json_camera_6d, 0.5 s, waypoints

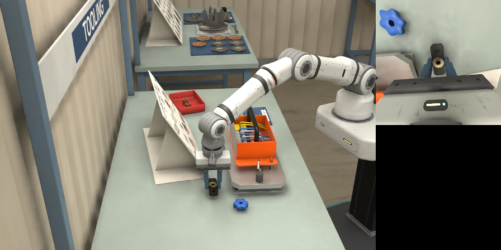R 83 199 1482, 3 88 47, -100 4 0, 30. Camera 905, -3 -88 -47
{"arm": {"position": [0.083, 0.199, 1.482], "rotation": [0.021, 0.470, -0.883, -0.999, 0.036, -0.005], "gripper": 0.030}}

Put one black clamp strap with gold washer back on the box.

{"arm": {"position": [0.105, 0.109, 1.438], "rotation": [0.021, 0.469, -0.883, -0.999, 0.035, -0.005], "gripper": 0.000}}
